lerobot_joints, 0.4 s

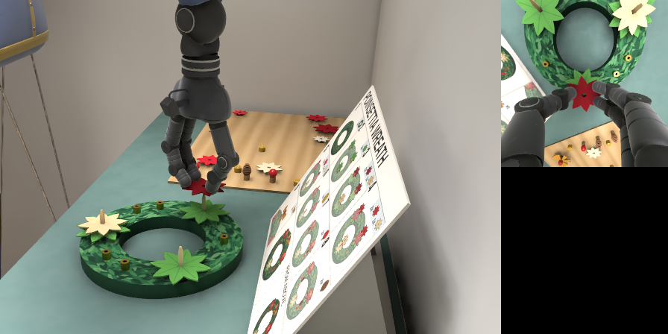R joints 106 55 -122 117 -70 0 3, 647 -355 98, 0 0 -100, -84 54 0, 28, tips 0 -26 176, 15 22 178, -15 27 178. Torso joints 763. Base. Camera 798 -1171 476, -7 92 -40, 99 10 3
{"j1.pos": 106.4, "j2.pos": 54.7, "j3.pos": -121.7, "j4.pos": 117.5, "j5.pos": -69.9, "j6.pos": -0.2, "j7.pos": 2.9, "grip.pos": 19, "thumb_x.pos": 0.0, "thumb_y.pos": -25.9, "thumb_z.pos": 176.4, "index_x.pos": 15.2, "index_y.pos": 22.5, "index_z.pos": 177.6, "middle_x.pos": -15.2, "middle_y.pos": 27.2, "middle_z.pos": 178.3, "t1.pos": 763.2, "forward.pos": 0.0, "left.pos": 0.0, "turn_left.pos": 0.0}

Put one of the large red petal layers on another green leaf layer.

{"j1.pos": 105.6, "j2.pos": 55.1, "j3.pos": -121.6, "j4.pos": 117.2, "j5.pos": -69.3, "j6.pos": -0.7, "j7.pos": 4.1, "grip.pos": 9, "thumb_x.pos": 0.0, "thumb_y.pos": -18.6, "thumb_z.pos": 174.1, "index_x.pos": 15.2, "index_y.pos": 17.8, "index_z.pos": 176.3, "middle_x.pos": -15.2, "middle_y.pos": 19.8, "middle_z.pos": 176.5, "t1.pos": 763.2, "forward.pos": 0.0, "left.pos": 0.1, "turn_left.pos": 0.0}
